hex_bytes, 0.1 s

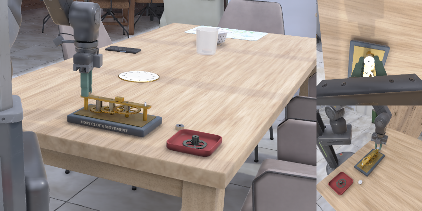R -197 455 1506, 0 100 0, 15 0 99, 24. Base. Camera 1301, 1 31 95, 100 -4 0

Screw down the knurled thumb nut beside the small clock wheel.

8008008008027FEA95DBC800800800
